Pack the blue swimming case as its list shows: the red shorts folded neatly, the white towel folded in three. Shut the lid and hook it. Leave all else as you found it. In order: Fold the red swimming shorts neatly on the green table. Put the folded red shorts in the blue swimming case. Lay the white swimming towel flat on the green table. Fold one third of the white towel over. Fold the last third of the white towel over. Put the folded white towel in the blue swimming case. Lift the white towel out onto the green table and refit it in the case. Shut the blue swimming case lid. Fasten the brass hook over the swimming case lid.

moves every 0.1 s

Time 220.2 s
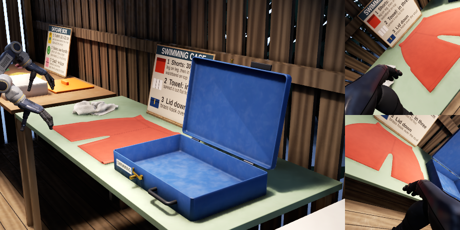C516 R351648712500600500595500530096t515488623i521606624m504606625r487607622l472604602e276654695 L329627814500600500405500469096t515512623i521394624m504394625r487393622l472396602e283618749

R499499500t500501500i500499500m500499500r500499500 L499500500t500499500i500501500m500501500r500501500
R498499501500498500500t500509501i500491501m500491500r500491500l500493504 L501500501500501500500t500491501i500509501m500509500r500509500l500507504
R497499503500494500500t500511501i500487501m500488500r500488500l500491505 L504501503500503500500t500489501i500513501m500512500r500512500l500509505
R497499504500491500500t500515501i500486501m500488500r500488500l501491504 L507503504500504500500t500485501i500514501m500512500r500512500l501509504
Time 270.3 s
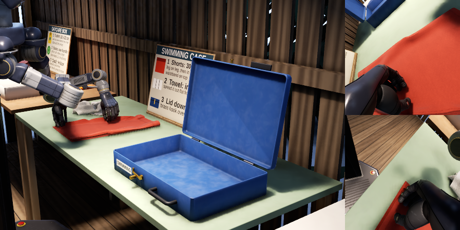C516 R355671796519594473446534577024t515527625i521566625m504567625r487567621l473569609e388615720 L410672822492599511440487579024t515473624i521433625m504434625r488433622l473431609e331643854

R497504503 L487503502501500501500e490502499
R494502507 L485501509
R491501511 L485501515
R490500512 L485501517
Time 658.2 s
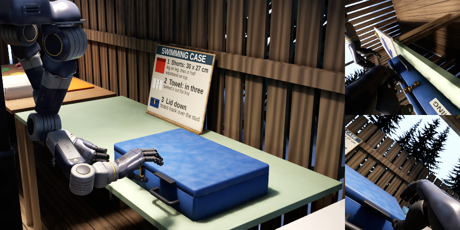C516 R481639570564562546551421535050t515514624i521579625m504580625r487580622l472582609e395609593 L442651619580537548455482588032t515486624i515421625m507456574r490459566l479460559e370610690

done
